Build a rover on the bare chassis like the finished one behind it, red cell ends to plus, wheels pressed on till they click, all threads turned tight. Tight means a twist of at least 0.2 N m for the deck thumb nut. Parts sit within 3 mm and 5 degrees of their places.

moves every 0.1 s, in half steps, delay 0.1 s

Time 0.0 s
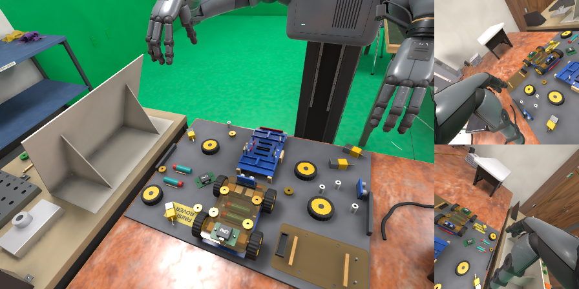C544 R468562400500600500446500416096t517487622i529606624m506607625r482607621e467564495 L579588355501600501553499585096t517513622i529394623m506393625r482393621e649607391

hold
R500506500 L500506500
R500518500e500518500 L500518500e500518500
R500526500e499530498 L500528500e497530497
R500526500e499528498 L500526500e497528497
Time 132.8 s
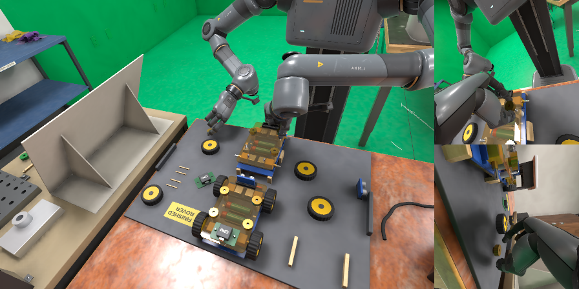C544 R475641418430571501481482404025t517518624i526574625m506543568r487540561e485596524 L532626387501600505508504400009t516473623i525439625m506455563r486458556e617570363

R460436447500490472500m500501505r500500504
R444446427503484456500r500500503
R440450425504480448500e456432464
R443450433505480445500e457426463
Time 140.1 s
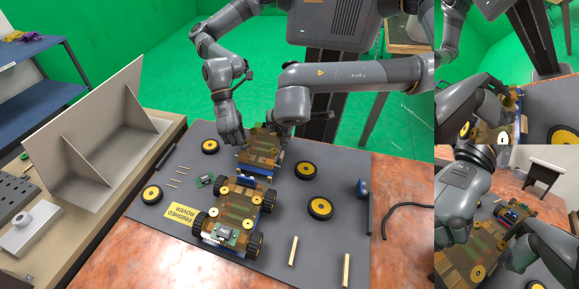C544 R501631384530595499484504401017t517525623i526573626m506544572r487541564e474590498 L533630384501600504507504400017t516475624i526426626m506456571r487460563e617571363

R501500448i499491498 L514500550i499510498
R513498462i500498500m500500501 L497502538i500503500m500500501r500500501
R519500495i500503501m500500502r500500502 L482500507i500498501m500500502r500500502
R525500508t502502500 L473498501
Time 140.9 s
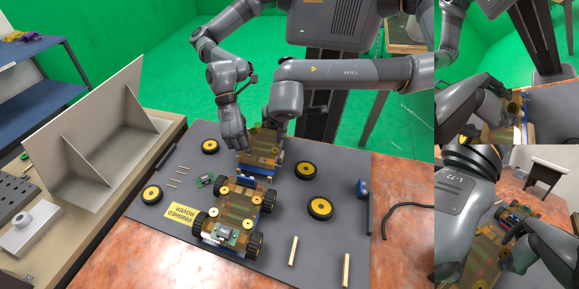C544 R505631379530595499484504401018t515521624i525567625m506544574r487541566e475592491 L530630390502600503507503400019t517480624i525434625m506457573r487460565e615572364

R500500554t503508499 L486500450t500491498e481490502
R486500540t500502500 L504498463t501498500m500500501
R481498505t498499500m500500501 L519498492t501502501r500500501
R473500491 L528500500
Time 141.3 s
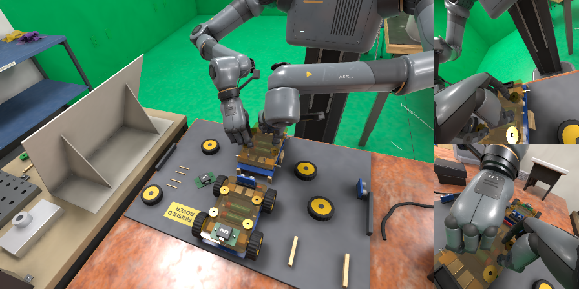C544 R506631385530595499484504401013t519528623i526570625m506544574r487541566e475592497 L528630384501600504507504400010t516471623i525432625m506457573r487460565e612571365

R468500495i499495499 L532502495i500504499
R467500506i499493499 L529502485
R472502507i499491499 L524500486i499508499
R486502476i499490498 L518500519i499510499
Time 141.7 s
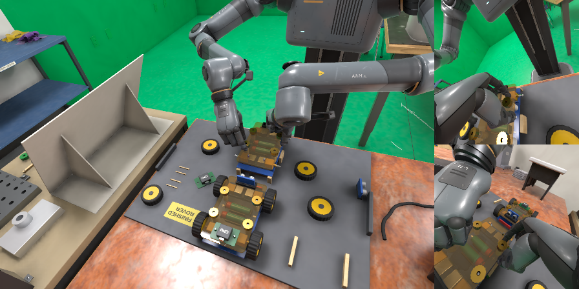C544 R501631384530595499484504401016t517526624i526573626m506544575r487541566e474590498 L534630383501600504507504400016t517474624i526427626m506456574r487460566e618571363

R500502446502500499500i499491498 L513500551i499510499
R513500462i500499500 L499500540i500503499
R520500497i500503501 L482500507i500498500m500500501
R526498510i500504501 L472500500i500496500
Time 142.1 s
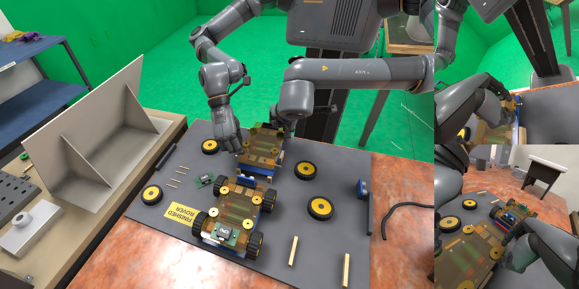C544 R500631378530595500484505401013t515524624i525563624m506544575r487541566e475591491 L536631389501600503507503400012t517475624i525437625m506456574r487460566e620572363

R531500506 L469498507e471496505
R532500495t505503500 L473498514t497496499e471496505
R528500493t506505499 L476500514t498493498e477498506
R516498523t505507499 L481500482t499492498
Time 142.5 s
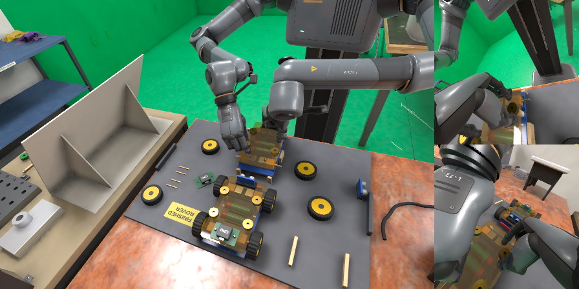C544 R505632379530595500484505401018t514521624i525567625m506544575r487541566e475592491 L530630390502600503507503400019t517480625i525433625m506457575r487460566e615572364

R503498554t503507499 L487500449t500492498
R487500538t499502500 L503500462t501498500
R478500505t498499500r500499501 L519500492t501501501
R472502491e492486496 L528500500i500501500
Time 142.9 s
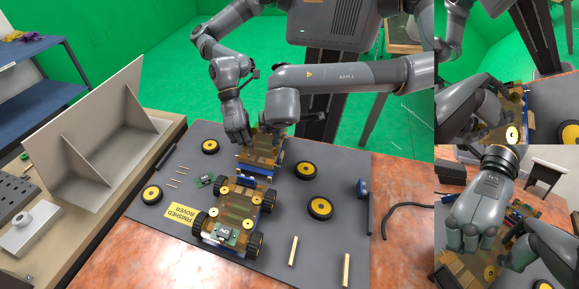C544 R507631385531595499484504401013t519527623i526569626m506544575r487541566e475592497 L528630384501600504507504400011t516472622i525432625m506457575r487460566e612572365

R468502495i500495499 L532502495
R467502506i499493498 L529500485t500501500i499506499
R471500508i499492498 L524500486i499508499
R487500477i499491498 L518500519i499510499
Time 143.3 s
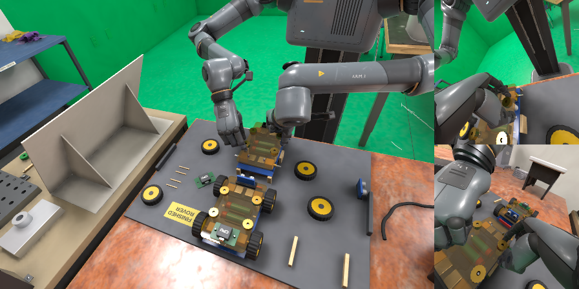C544 R501631384530595499484504401016t517526623i526573626m506544575r487540567e474589497 L534630383501600504507504400016t517474624i526427626m506457575r487460566e618572363

R502500445i499492498 L513500551i499509498e513498497
R513500459i500498500 L499500540i500503499e497496500
R519500495i500502501 L482500507i500498500
R526500510i500503501 L472500500
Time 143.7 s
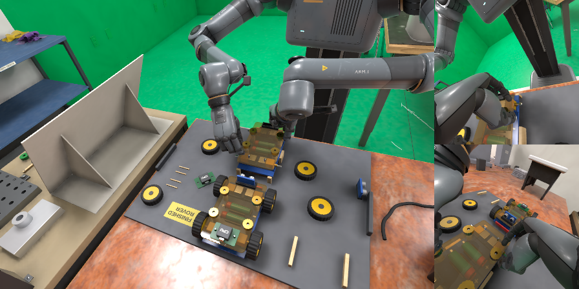C544 R500631377530595500484505401014t515523623i525564624m506544575r487540567e474590491 L536630389501600503507503400012t517475624i525437624m506456575r487460566e620571363

R531502506 L469500507i500497501
R535500495t505503500 L473500514t497495499
R531500493t505505500i500501500 L477500513t498493499
R516498523t505507500 L481500482t499492499
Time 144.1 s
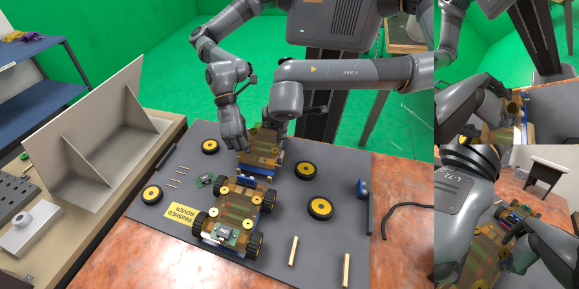C544 R505632379530595500484505401018t514520624i525566625m506544575r487540567e475592491 L530631390502600503507503400019t516480624i525433625m506456575r487460566e615572364

R500498554t503508499 L487500449t501492499
R486500540t500502500 L503498462t501498500
R479500506t498499500 L519498492t501501500
R473500491 L528500500
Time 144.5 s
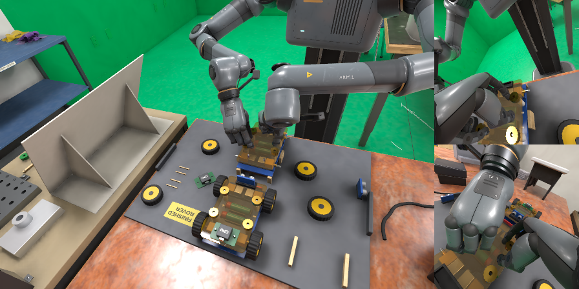C544 R507631385531595499484504401013t519528623i526570625m506544575r487540567e475591497 L528630384501600504507504400011t516472623i525432625m506456575r487460566e612572365

R471500495i500495499 L530502496t501502500
R479502499i499493499 L519502495i499507499
R488502502i499492499 L507500497i499509498e505492496
Ri499491499 Li499510498
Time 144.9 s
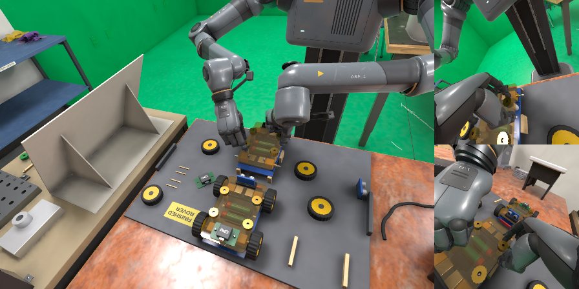C544 R502631384530595499484504401016t517526624i526572626m506544575r487540567e474590497 L533631384501600504507504400016t517474623i526427626m506456575r487460566e617572364

Ri499490498 Li499510498
Ri499490498 Li499510498
Ri499489498 Li499511497
R492502506i499489498 L507500489i499512497
